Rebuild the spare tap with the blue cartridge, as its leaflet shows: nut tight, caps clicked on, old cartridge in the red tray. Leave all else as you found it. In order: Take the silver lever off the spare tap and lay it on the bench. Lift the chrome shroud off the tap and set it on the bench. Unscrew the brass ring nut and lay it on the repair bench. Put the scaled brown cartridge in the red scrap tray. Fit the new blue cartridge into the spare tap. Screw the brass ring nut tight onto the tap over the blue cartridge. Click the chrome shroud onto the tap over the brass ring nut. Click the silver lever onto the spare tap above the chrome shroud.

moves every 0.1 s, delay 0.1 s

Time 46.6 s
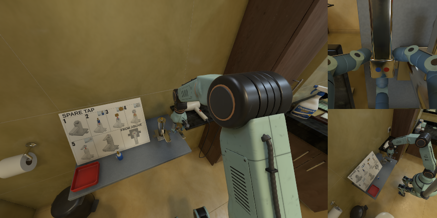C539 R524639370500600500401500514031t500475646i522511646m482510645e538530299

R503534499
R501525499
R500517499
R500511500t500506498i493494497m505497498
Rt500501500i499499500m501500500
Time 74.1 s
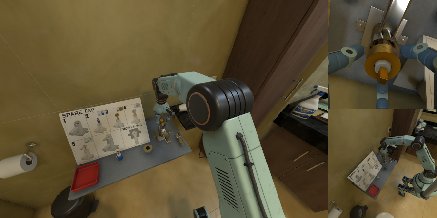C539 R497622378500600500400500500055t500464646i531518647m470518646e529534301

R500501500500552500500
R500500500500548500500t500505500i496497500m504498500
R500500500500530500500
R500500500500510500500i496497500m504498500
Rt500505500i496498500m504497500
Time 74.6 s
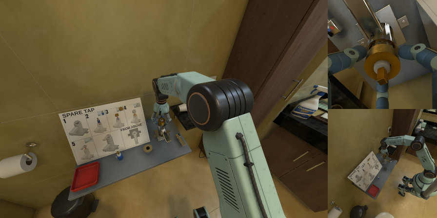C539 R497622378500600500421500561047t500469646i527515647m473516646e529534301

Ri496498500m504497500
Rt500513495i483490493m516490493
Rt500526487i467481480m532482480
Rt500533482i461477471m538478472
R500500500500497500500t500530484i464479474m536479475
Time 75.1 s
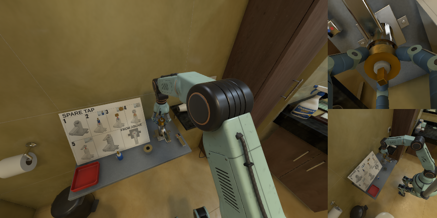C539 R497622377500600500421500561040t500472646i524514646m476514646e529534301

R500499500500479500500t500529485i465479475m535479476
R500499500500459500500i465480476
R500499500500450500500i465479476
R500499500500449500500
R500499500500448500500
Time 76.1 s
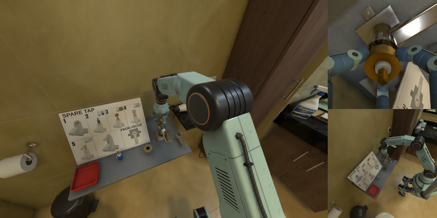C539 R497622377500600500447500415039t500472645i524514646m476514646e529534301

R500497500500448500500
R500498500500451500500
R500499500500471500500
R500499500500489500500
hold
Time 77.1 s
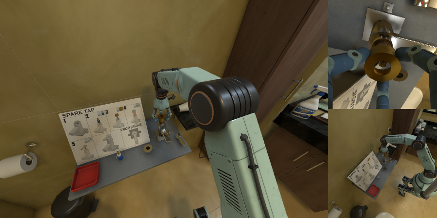C539 R497610376500600500511500401039t500472645i524514646m476515646e530531298

R498489464
R498505448
R498522445
R498536452
R498548462
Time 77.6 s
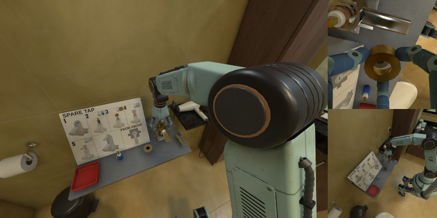C538 R496616352500600501511501401039t500472645i524514646m476515646e534520282

R499555470
R500557479
R500553488
R500544494
R500532497
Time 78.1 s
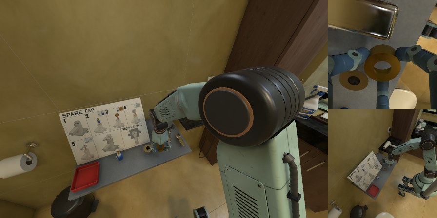C539 R496645342500600500511500401039t500472645i524514646m476515646e529524288

R500522499
R500514500t500522490i472484484m527482484
R500507500t500508497i490494496m510493496
Rt500499500i501500500m499500500
Rt500497500i503501500m498502500
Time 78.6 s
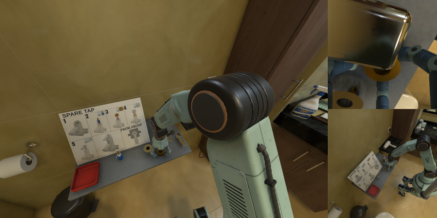C539 R495652342500600500511500401042t500471646i525514646m475515646e527527291

R500500500t500496500i504502500m496503500
Rt500491500i508505500m493504500
Rt500492501m493504501
Rt500495501m495502501
R500493500t500510501i491495501m508494501
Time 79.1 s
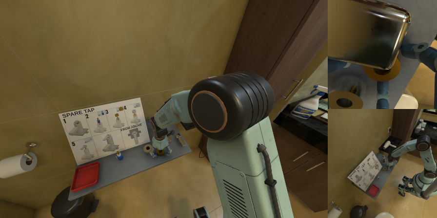C539 R495652342500600500511500401060t500462646i533519646m468519647e527527291

R500477501500501500500i490494500
R500460503500504500500t500511500i490494500m506496500
R500448507500508500500t500505499i495497499m506497498
R500443514500512500500t500502500i498499500m502499500
R501443523500516500500m502499500
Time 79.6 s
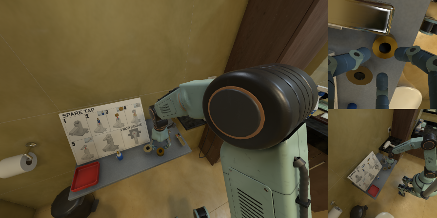C539 R495630345499600500499500400036t500474646i523513646m477513646e533520282

R502449532499519500500
R502457543499521499500
R502468551500521499500
R502484555500520500500
R502500550500518500500
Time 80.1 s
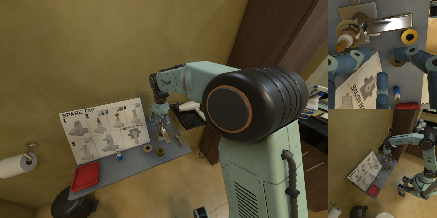C539 R497609368500600500463500407036t500474647i523513647m478513647e532526292

R502516534500514500500
R501524517501509500500t500502499i499499499m502499499
R501523506501504500500t500505498i495497498m506497498
R500517501t500509500i493496500m507496500
R500510500t500501500i499499500m501499500
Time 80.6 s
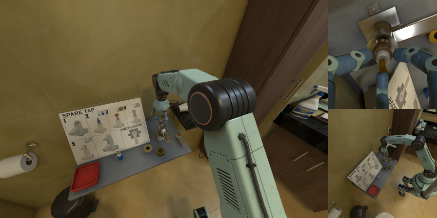C539 R497618377500600500450500414027t500479646i519511645m482511646e529533300

R500503500t500503499i495497498m505497498
Rt500504500i497498500m504498500
Rt500504501i498499501m503499501
Ri499500502m501499502
Rt500498501i497498501m498501501
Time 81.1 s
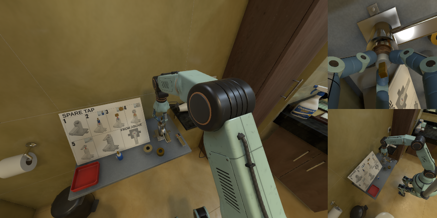C539 R497619378500600500450500413020t500483647i516509646m485509647e529533300

Rt500502499i499500499m501499499
Rt500505498i495497497m506497497
Rt500508497i493496496m509495496
hold
hold
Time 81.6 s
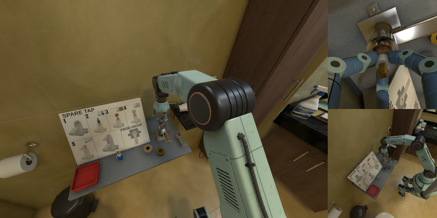C539 R497619377500600500450500413017t500484646i515509646m486508646e529533300

R500485500500501500500
R498473499500503500500
R488477491500506500500
R476489483500509500500
R462498472500514499500t500506497i492495496m509495495
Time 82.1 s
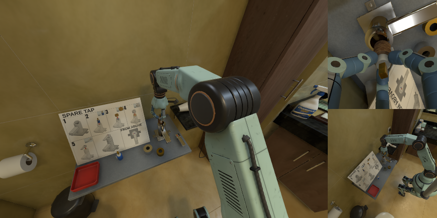C539 R492611374500600500443500418017t500484646i515509646m486508646e528531297

R452504465500518500500t500507497i491495496
R447506461500520500500m510494495
R447508461499523500500t500508497i490495495
R446509460499526500500
R447510461500527500500
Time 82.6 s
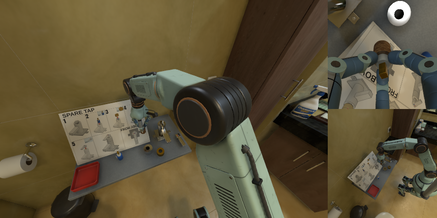C539 R464614353501600500415500447016t500485646i515509646m486508646e518530290

R448511462500527501500t500507496i490494495m511494494
R447511462500527501500
R447512461500527500500
R448513461499526500500
R448514461499524501500
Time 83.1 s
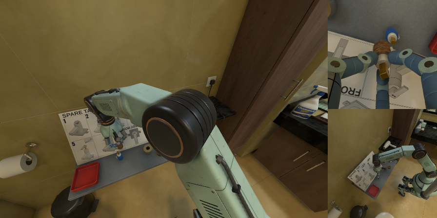C539 R435621332501600500400501495016t500485646i515509646m486509646e504535286

R448514462500522501500
R448516462500519501500
R449518463500515501500
R457519469500510501500
R466517475500507501500
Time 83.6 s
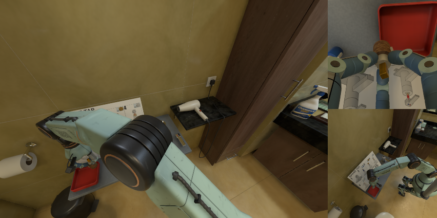C539 R408630312500600500403500526016t500485646i515509646m486509646e486548280

R482510486
R494504496
hold
hold
R501509500
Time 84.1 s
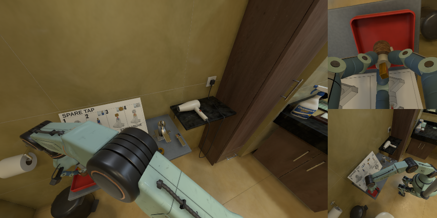C539 R403632309500600500404500529016t500485646i515509646m486509646e482552278

R501518500
R500519500
R500515500i489495495
R500512500
R500509500t500505498i492497496m508496496
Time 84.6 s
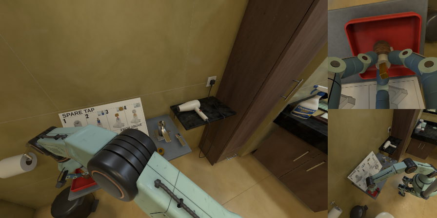C539 R403641309500600500404500529016t500485646i515509646m486509646e481554279

Rt500502500i497499499m503499499
Rt500499500i501500500m499501500
R500500501t500497500i503501500m497502500
Rt500495499i505502500m496503500
R500500500t500491500i508505500m492504500
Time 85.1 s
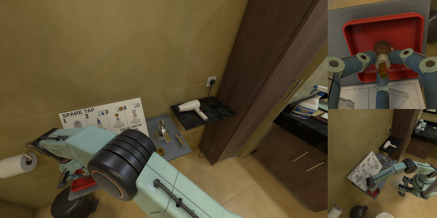C539 R403642309499600500404499529022t500482646i517510646m484510646e481554279

Ri506503500m494503500
Ri503502500
R500492500500501499500
R500478500500502499500
R506470505500506500500
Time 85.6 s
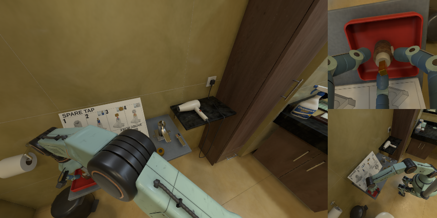C539 R403637309500600500405500530036t500474646i522513646m478513646e481553279

R518473513500512500500
R531480523500517500500
R542489531500521500500
R548496535500524500500
R549502536500523500500
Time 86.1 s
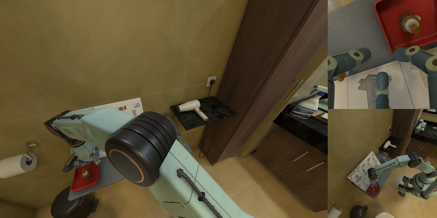C539 R421629322499600500420500560036t500474646i522513646m478513646e494541283

R545505533500519499500
R537506527500514499500
R525504519500509500500
R511502508
hold
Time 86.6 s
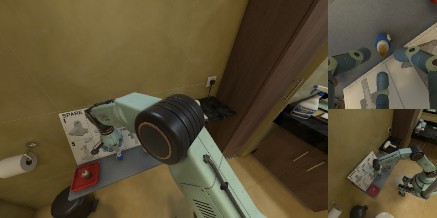C539 R438631334499600500436500577036t500474646i522513646m478513646e504537288

R499500500
hold
R500500500
R500502500
R498510500
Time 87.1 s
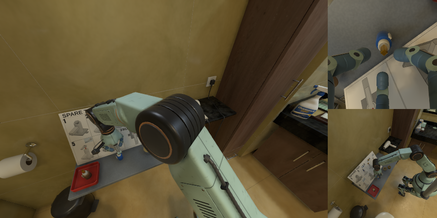C539 R437631334499600500435500576036t500474646i522513646m478513646e503537288

R497520500
R498524500500500499500
R500521500t500503500i497498500m503498500
R500517500t500503499i497498499m503498499
R500513500t500503500i498499500m502498500
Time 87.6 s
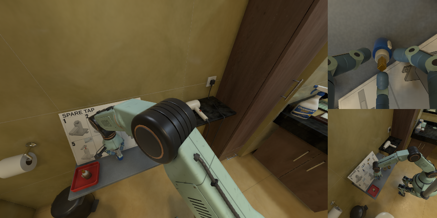C539 R437642334500600500435500576032t500476646i521512646m480512646e500541290

R500507500t500502499i497499499m503498499
Rt500501501i499500501m500500501
Rt500502499i497498499m503498499
Rt500503501i498499501m502499501
Rt500504501i497498501m503498501
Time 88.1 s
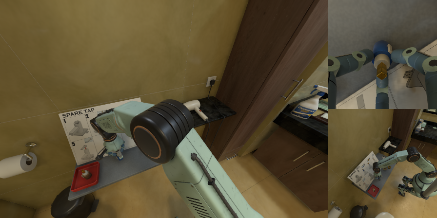C539 R437644334500600500435500576025t500479646i518510646m482510646e500542290

Rt500503501m503499501
Rt500498500i496498500m504498500
Rt500503499i497498499m503499499
Rt500507497i493496496m506497496
Rt500508497m505497497
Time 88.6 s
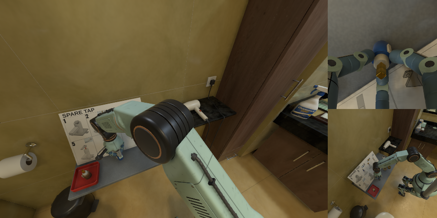C539 R437643334500600500435500576020t500481647i516510647m486509646e500542290

Ri493495496m506496497
Rt500507497i491495496m506496497
Rt500508497i490494495m507495496
Ri489493495m508495496
R502494501t500509496i489493494m509494495
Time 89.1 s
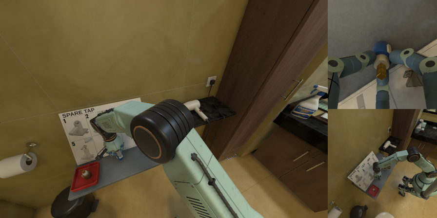C539 R437643334500600500435500576019t500482646i516510647m486509645e500542290

R505482504500498500500
R514471511500493500500
R528467521500486500500
R539468528500478500500
R543471531500471500500
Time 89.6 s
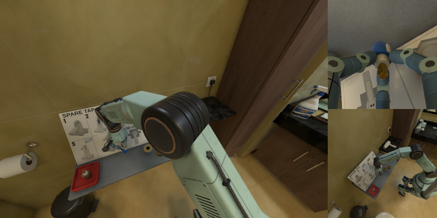C539 R448630342500600500421500562019t500483646i516510647m487509645e509535290

R545474532500466500500
R546476533500462500500
R547477534500459500500
R546478534500459499500
R546480534500460499500
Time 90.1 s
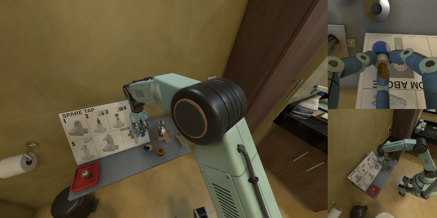C539 R473616360500600500400500495019t500483646i516510647m487509645e522530293

R546482534500463500500
R544484532500467500500
R538488527500472499500
R527495520500479499500
R517502513501488500500
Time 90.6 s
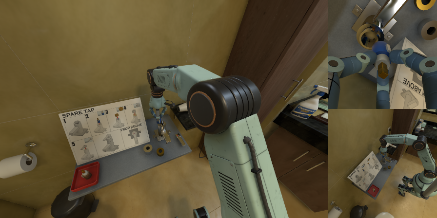C539 R495609376500600499418500442019t500483646i516510647m487509645e529531298

R509504507501495500500
R504502503
hold
hold
R500501498500494500500
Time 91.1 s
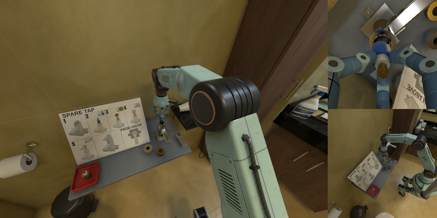C539 R497610378500600500421500439019t500483646i516510647m487509645e530532299

R500502497500489500500
R500506498500492500500
R500511500
R500513500
R500513500
